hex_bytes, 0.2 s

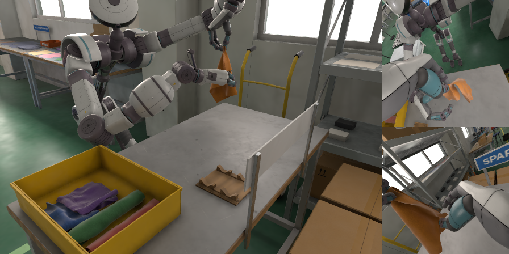R 164 350 1291, 39 41 82, 91 0 -43, 34, tips 21 31 153, 30 85 155, 6 86 154. L 157 206 1366, 24 97 -8, 92 -26 -31, 0, tips 21 -52 151, 29 -68 153, 6 -66 152. Base. Camera 1465, 0 42 91, 100 -1 0

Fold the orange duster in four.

8337FE897800800800B5B800800800800800800800800800800800800800800800FFF800800800800800800800800800800800800
